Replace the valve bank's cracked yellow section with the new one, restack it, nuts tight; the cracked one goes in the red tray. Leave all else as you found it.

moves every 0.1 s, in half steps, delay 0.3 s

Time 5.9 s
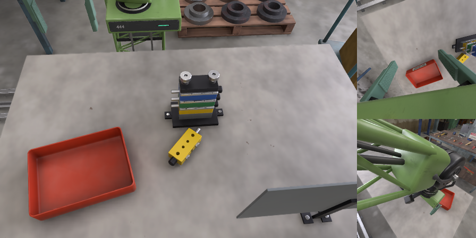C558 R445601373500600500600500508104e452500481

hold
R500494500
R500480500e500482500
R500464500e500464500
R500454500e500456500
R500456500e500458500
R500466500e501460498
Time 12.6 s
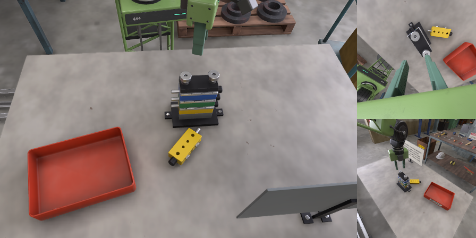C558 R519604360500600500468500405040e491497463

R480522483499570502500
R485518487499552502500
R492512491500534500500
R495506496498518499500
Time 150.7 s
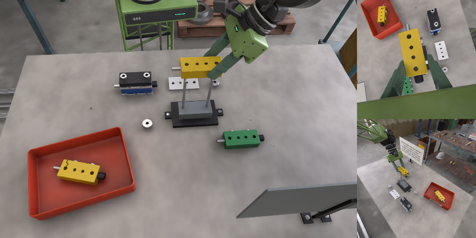C558 R524616356446584495492500600048e514508451

hold
hold
hold
R500500500
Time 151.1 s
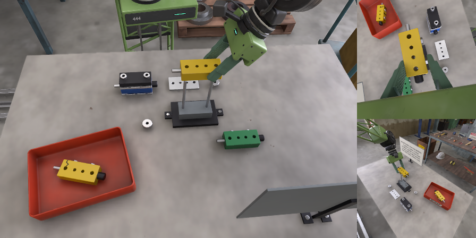C558 R524617356446584495492500600048e514509450

R500504500499498502500
R500508500
R499506502499500502500
R500506500
R500506500
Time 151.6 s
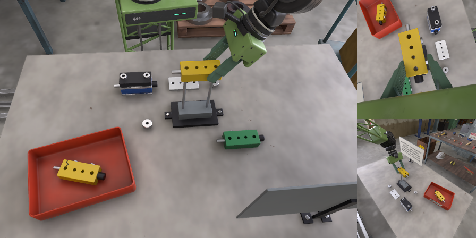C558 R524619356446584495491500600048e514509450

R500506500
R500506500
R502506501
R502508501
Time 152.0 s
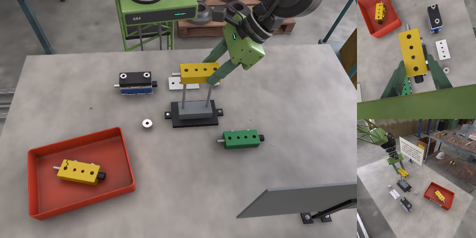C558 R524621356446584495491500600048e515510449

R499508502
R499506502
R500506500
R500506500
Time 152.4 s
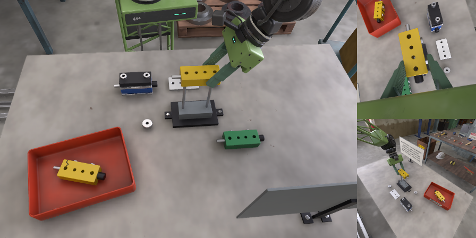C558 R524623356446584495491500600048e515510448

hold
hold
hold
hold
